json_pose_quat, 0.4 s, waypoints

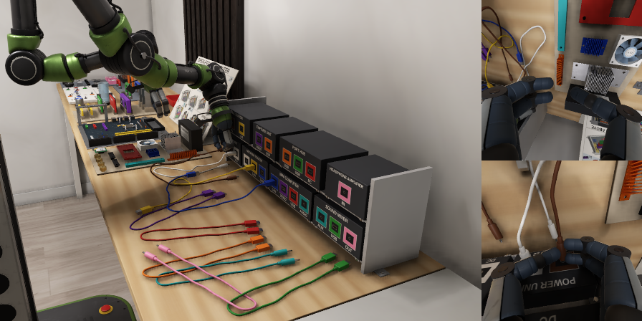R 563 9 833, 11 8 -99, 2 100 8, 4, tips 0 -10 127, 12 11 131, -12 11 130. L 408 161 924, 17 -25 -95, 5 97 -25, 23, tips 0 21 129, 12 -19 130, -12 -19 131. Base. Camera 51 -1211 1305, 39 85 -36, 91 -42 0
{"right": {"position": [0.563, 0.009, 0.833], "rotation": [0.053, 0.011, 0.998, 0.042], "gripper": 0.004, "thumb": [0.000, -0.010, 0.127], "index": [0.012, 0.011, 0.131], "middle": [-0.012, 0.011, 0.130]}, "left": {"position": [0.408, 0.161, 0.924], "rotation": [0.090, 0.013, 0.988, -0.125], "gripper": 0.023, "thumb": [0.000, 0.021, 0.129], "index": [0.012, -0.019, 0.130], "middle": [-0.012, -0.019, 0.131]}, "base": [0.000, 0.000, 0.000]}

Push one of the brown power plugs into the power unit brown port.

{"right": {"position": [0.573, 0.009, 0.835], "rotation": [0.054, 0.012, 0.998, 0.043], "gripper": 0.000, "thumb": [0.000, 0.004, 0.117], "index": [0.012, -0.003, 0.123], "middle": [-0.012, -0.003, 0.122]}, "left": {"position": [0.408, 0.160, 0.924], "index": [0.012, -0.020, 0.130]}}
